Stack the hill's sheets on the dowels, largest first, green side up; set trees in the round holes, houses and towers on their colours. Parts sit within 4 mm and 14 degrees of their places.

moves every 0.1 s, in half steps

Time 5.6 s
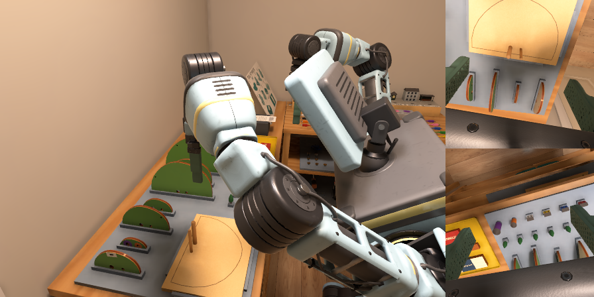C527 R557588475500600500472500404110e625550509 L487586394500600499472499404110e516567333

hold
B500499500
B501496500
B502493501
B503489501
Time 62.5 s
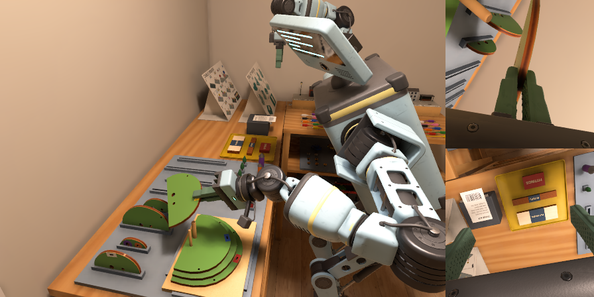C527 R555563562500600500477500403110e623524595 L478617407411534529459413474007e585600341

L527512448487522527500e588524500
L528514450487522527500
L529514453487522529500
L528518456487520529500
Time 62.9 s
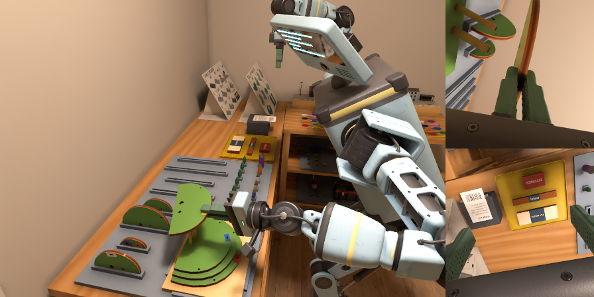C527 R555563562500600500477500403110e623524595 L484620396411518542475404489007e602601341

L524518463489520528500
L519522472490518526500
L516524482489516522500
L509522490493512517500
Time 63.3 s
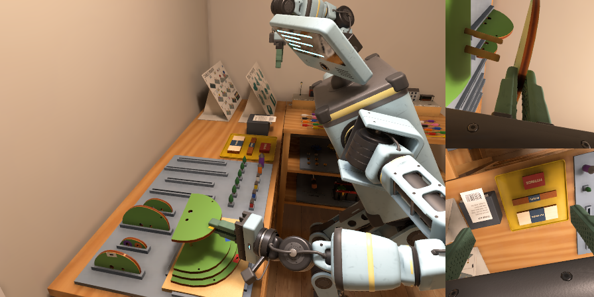C527 R555563562500600500477500403110e623524595 L488624390414507551491400498007e607601342

L505520497495506509500
L500518500499502504500
L500516500
hold
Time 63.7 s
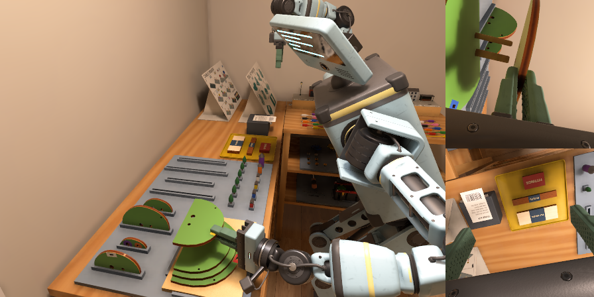C527 R555563562500600500477500403110e623524595 L489629389416503555497400501007e607604342

hold
hold
L500504500
L500508500500502500500
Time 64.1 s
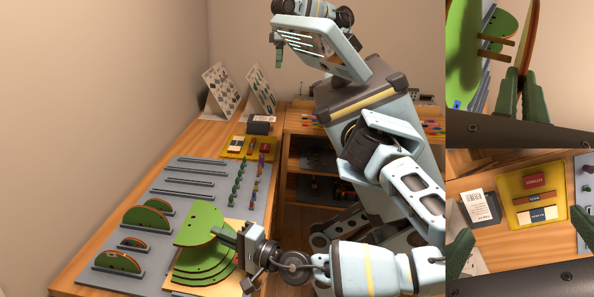C527 R555563562500600500477500403110e623524595 L489629389416503555497400501007e607604342

L499510497
L499512497
L500512500
L500510500
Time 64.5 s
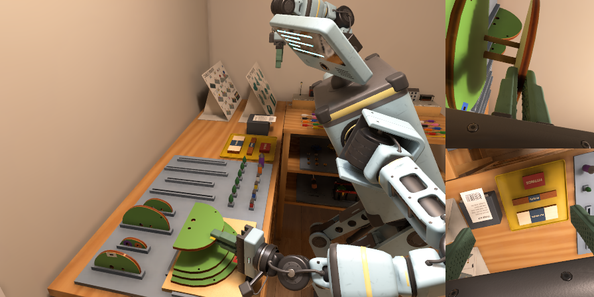C527 R555563562500600500477500403110e623524595 L489631389417503555497400501007e606605342

L500510500
L500512500
L500512500
L500512500
